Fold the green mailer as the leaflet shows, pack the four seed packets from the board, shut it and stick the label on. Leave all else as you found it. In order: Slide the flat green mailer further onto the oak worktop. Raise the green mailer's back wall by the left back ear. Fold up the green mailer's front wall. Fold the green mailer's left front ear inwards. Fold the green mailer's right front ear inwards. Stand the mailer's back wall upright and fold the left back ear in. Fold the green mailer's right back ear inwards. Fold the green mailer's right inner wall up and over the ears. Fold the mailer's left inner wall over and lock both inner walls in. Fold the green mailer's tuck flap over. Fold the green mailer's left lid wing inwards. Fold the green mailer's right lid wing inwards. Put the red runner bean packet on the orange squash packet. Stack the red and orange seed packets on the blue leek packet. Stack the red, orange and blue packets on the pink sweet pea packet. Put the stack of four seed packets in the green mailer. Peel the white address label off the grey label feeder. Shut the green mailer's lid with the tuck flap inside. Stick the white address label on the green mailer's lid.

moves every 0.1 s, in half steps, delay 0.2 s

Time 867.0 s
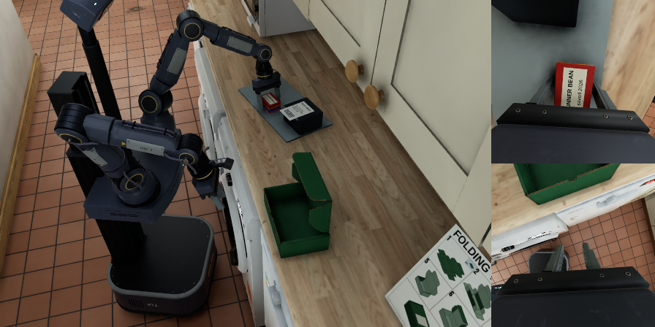C544 R472762477531595499496500400036e379687486 L515789634513596476412500453072e442693633

hold
hold
hold
hold
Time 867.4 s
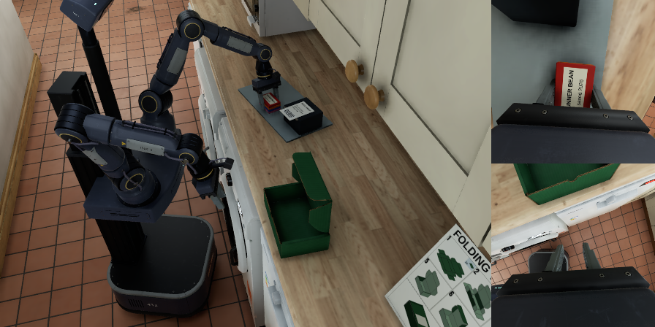C544 R472762477531595499496500400036e379687486 L515790635513596476412500453057e442693633

L497498499500500500493
L497498499500500500504
hold
L498498501
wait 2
L498472501
L498446501
L491426500500496500500
L484422499500490500500
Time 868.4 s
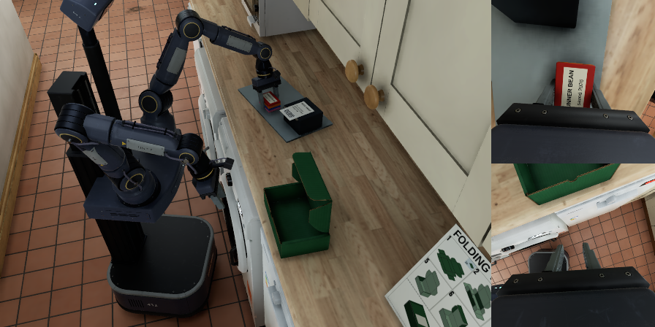C544 R473762477531595499496500400036e379687486 L515786635513596476412500453057e441692633

L475414500500484500500
L466414500498478501500
L455434501498462501500
L447464503500446500500
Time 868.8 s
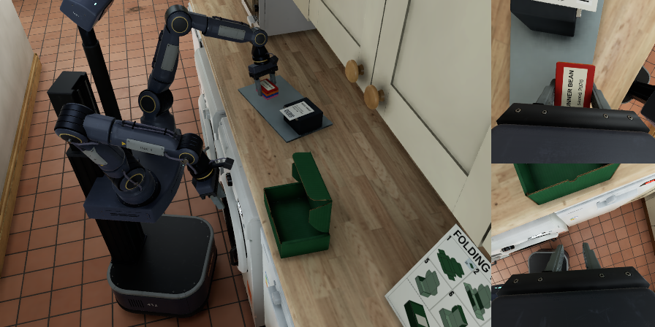C544 R472762477531595499496500400036e379687486 L512770635515596477416500446057e432688634

L443486503500436500500
L441494504500430500500
L441496504500430500500
L444494505500432500500
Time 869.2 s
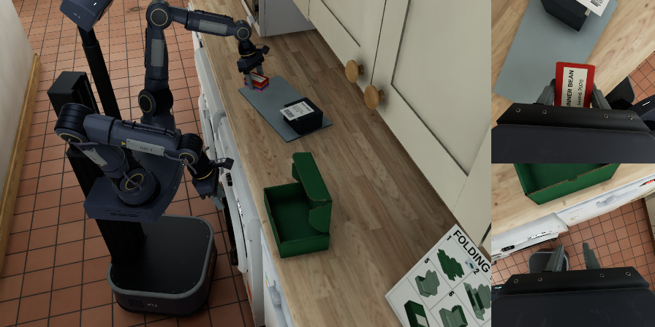C544 R472762477531595499496500400036e379687486 L501763635523596484443500418057e414684639

L463496504498458501500
L485498501498482501500
hold
hold
